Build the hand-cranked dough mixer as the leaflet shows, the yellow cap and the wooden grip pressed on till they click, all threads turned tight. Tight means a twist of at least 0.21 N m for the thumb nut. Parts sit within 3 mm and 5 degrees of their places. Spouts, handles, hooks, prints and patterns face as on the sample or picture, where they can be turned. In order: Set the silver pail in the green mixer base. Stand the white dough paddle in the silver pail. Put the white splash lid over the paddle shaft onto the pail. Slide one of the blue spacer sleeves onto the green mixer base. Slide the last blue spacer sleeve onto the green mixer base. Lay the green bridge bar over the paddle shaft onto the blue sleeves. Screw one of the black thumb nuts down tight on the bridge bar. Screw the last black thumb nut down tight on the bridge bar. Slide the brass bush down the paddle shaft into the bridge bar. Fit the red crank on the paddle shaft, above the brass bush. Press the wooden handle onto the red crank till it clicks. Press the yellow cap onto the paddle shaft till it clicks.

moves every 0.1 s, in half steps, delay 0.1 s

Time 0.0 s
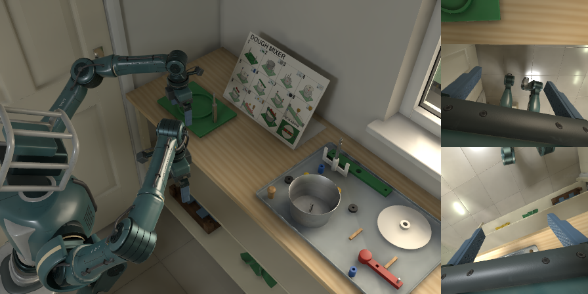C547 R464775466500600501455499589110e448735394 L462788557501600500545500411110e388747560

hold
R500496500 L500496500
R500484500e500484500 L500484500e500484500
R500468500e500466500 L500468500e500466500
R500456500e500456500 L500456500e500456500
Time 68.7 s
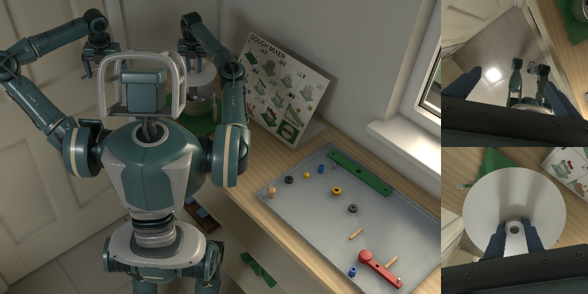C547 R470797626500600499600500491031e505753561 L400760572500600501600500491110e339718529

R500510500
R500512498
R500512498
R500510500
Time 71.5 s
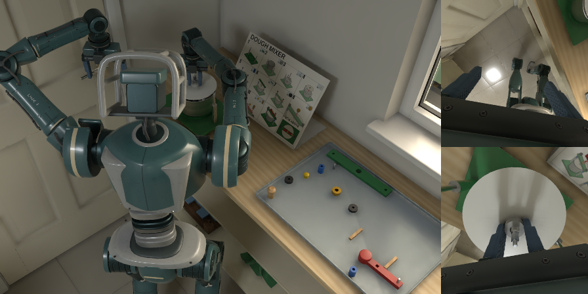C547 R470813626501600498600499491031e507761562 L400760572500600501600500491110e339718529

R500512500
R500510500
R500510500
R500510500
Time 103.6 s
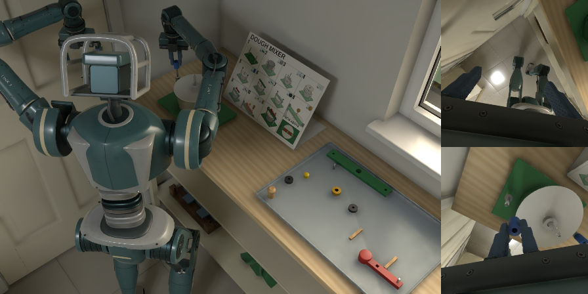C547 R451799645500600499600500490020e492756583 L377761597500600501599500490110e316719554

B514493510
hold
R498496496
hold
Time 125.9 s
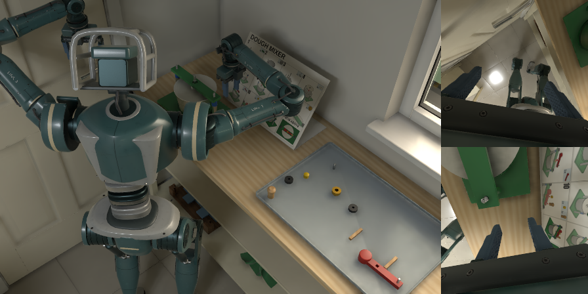C547 R510804598500600500570500571047e556764537 L378760599501600501600500491110e317718555

R583522434500494500500
R579522436500494500500
R579522434
R579522432498496500500
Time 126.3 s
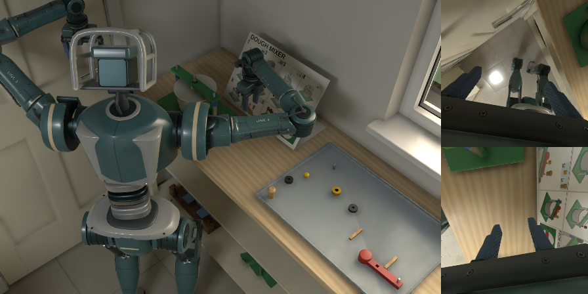C547 R527809584500600500568500574047e560765514 L378760599500600501600500491110e317718555

R578522428498494500500
R574522429
R574522429500496498500e484500411
R574522429500496498500e480502416
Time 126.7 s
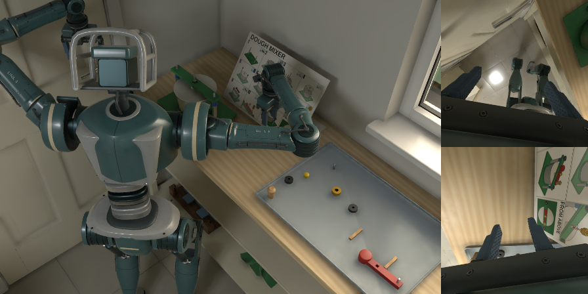C547 R544814569499600500566501576047e558764493 L378760599500600501600500491110e317719555

R576522427500496500500e475498420
R574522427500494500500e473498427
R572524425
R572522425500496498500
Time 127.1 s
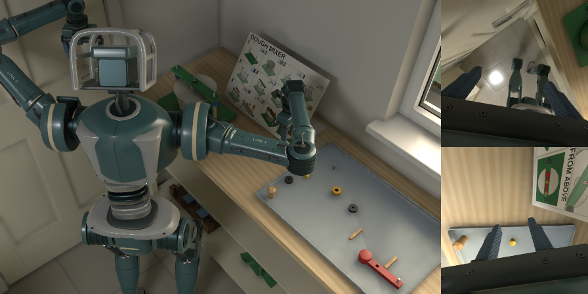C547 R558818556499600500563500578047e554764481 L378760599500600501600500491110e317718555

R571522421498494498500
R567522422
R567522422500496500500e473500459
R567522420500494500500e476508465
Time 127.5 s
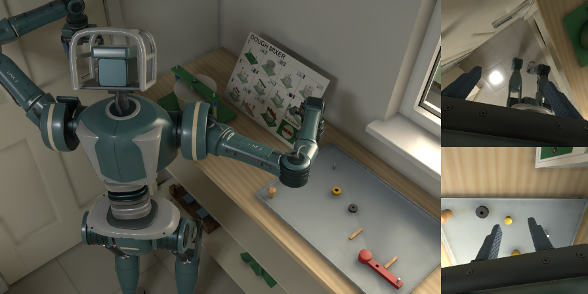C547 R575824537500600500560501580047e546763467 L378760599500600501600500491110e317718555

R567522422
R565522418498496500500
R565522416498496500500
R563522418500494498500e488508485
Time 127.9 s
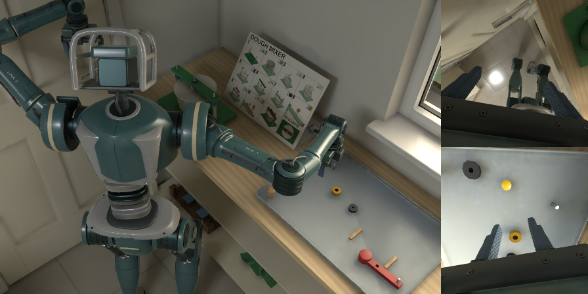C547 R590829520499600500557501582047e543764463 L378760599500600501600500491110e317718555

R561522418500494498500e493512491
R557520421e500512496
R552520430498496500500
R544522443
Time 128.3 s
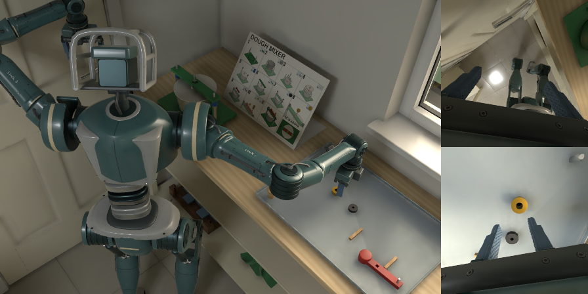C547 R603834503499600500555500584047e542766462 L378760599500600501600500491110e317718555

R528524463500498498500
R518522478500498498500
R509514489
hold
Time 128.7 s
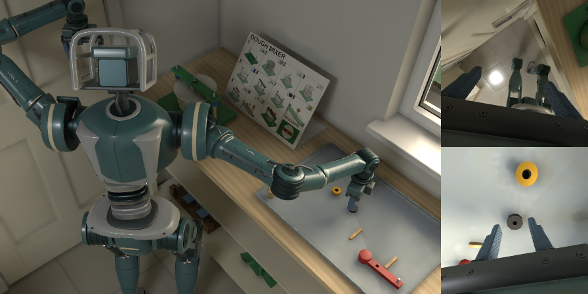C547 R609838496500600500553500585047e543768463 L378760599500600501600500491110e317718555

hold
hold
hold
R500504500500502500500
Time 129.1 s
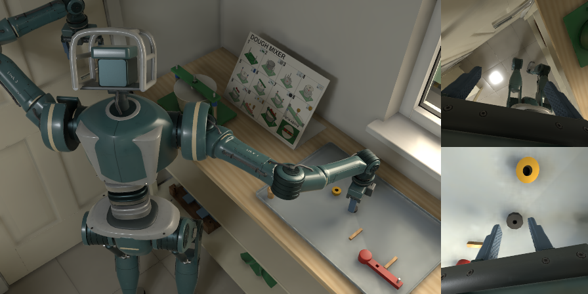C547 R609839496500600500553500585047e543768463 L378760599500600501600500491110e317718555

R500510500500504500500
R500512500500504500500
R498512502
R498512502500502500500
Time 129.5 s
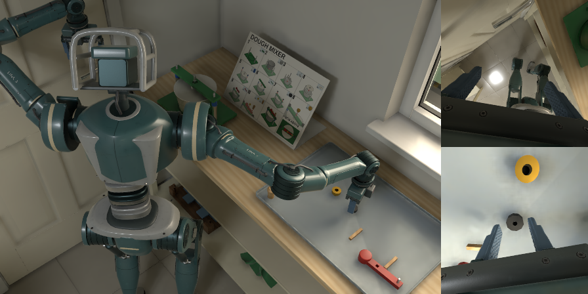C547 R609841496500600500555501584047e543768463 L378760599500600501600500491110e317718555

R500510502
R500512500500502500500
R500512500
R500512500
